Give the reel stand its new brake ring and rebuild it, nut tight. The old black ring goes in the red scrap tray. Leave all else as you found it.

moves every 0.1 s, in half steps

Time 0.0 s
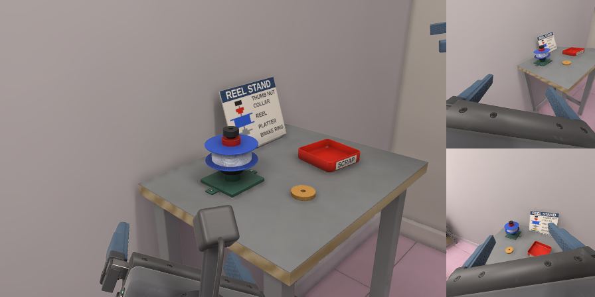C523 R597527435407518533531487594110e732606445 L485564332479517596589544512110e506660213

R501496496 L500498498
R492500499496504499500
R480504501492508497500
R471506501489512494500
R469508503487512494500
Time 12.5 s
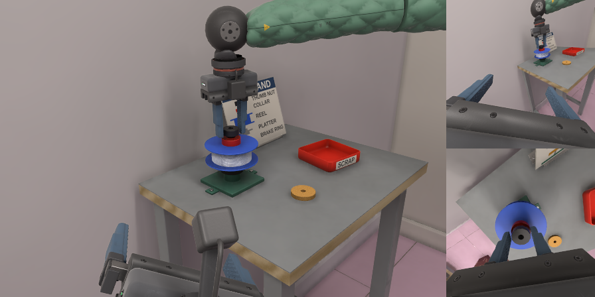C523 R501576446500600500595500532042e628514450 L485564332479517596589544512110e506660212

R502496500500612500500e486510498
R502496498500612500500e486508498
R502496498500614500500e486508498
R502498498500612500500e484510499
R502498500500614500500e484510499
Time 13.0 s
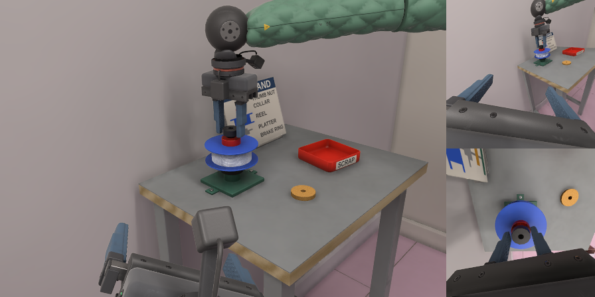C523 R501576446500600500576500436042e628514450 L485564332479517596589544512110e506660213

R502498500500610500500e484508497
R502496500500578500500
R502496498500534500500e486510498
hold
R504500501500500500488
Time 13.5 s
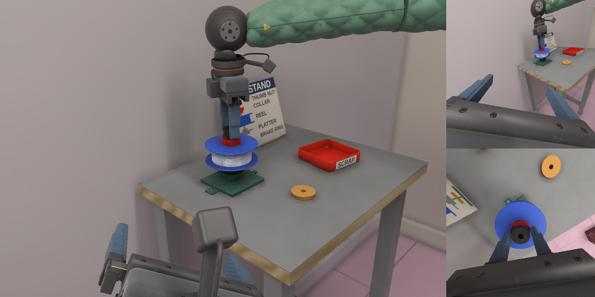C523 R501576446500600500532500405042e628514450 L485564332479517596589544512110e506660213

hold
hold
R502496500
R502496500500496500500
R502496500500462500494
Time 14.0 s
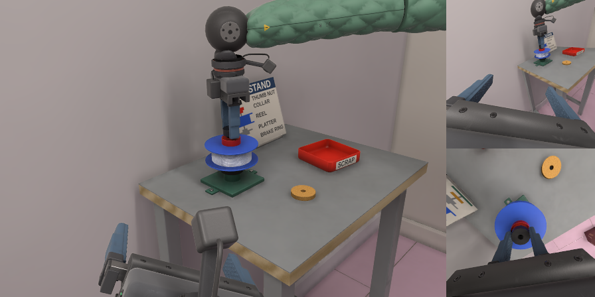C523 R501576446500600500535500406034e628514450 L485564332479517596589544512110e506660213

R502496500500420500500e485526506
R502496500500394500500
R502496500500388500500e485528506
R502496500500388500500
R502496500500384500500
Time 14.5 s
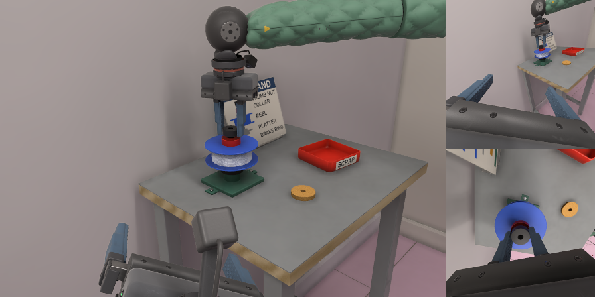C523 R501576446500600500597500474034e628518452 L485564332479517596589544512110e506660212

R502496500500384500500
R502496500500384500500
R500496500500386500500
R500496500500386500500e485502495
R500496500500384500500
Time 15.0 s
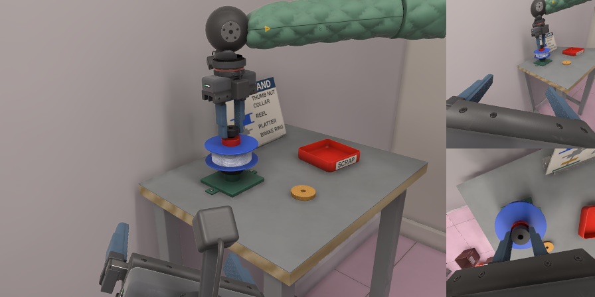C523 R501576446500600500572500569034e628518452 L485564332479517596589544512110e506660212

R500496500500384500500
R500496500500386500500
R500496500500384500500
R500496500500386500500e487504496
R500496500500384500500
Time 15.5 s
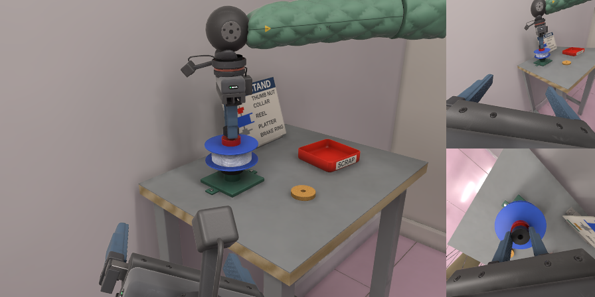C523 R501576446500600500478500598034e628518452 L485564332479517596589544512110e506660212

R500496500500386500500
R500496500500386500500e485504495
R500496500500386500500
R500496500500386500500
R500496500500386500500
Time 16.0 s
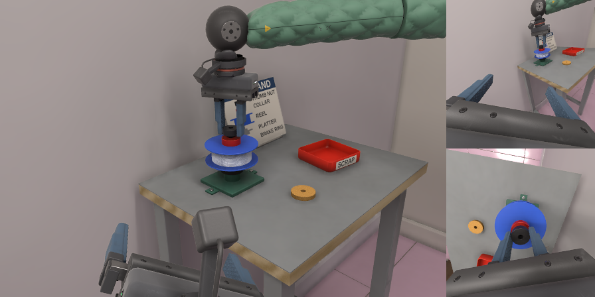C523 R501576446500600500405500532034e628518452 L485564332479517596589544512110e506660213

R500496498500384500500e485504495
R500496498500384500500
R500496498500384500500
R500496498500384500500e484506497
R502496500500386500500
